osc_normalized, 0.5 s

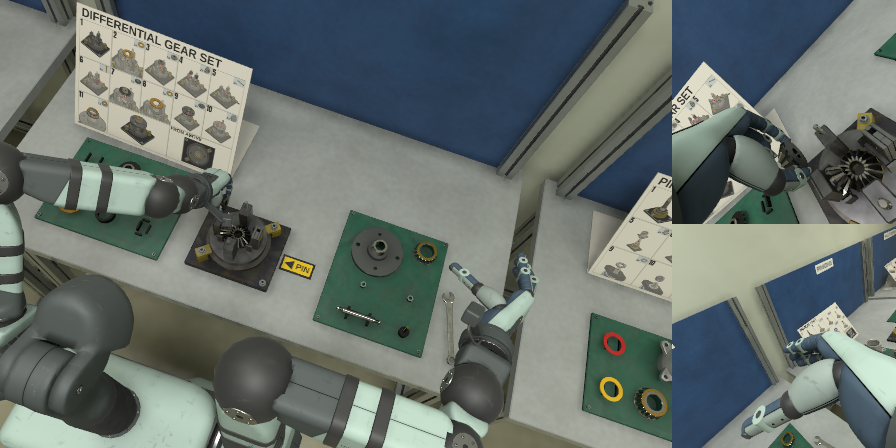R 384 -427 1380, 83 44 -35, 47 -88 0, 81, tips 13 -10 103, 18 89 104, 3 90 105, -11 90 102. L 504 41 1030, 1 -12 -99, -100 -1 0, 21, tips 13 -16 104, 13 -61 105, 6 -37 53, -8 -36 46. Base. Camera 33 -221 2039, 45 2 -89, 31 -94 13

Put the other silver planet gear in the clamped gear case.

[0.000, -0.009, -0.003, 0.000, 0.000, 0.000, -1.00, 0.000, 0.000, 0.000, 0.000, 0.000, 0.000, 0.000, 0.000, 0.000, 0.000, 0.000, 0.000, -0.114, -0.374, -0.143, 0.032, 0.014, 0.002, 0.87, 0.000, 0.000, 0.000, 0.000, 0.000, 0.000, 0.000, 0.000, 0.000, 0.000, 0.000, 0.000, 0.000, 0.000, 0.000]
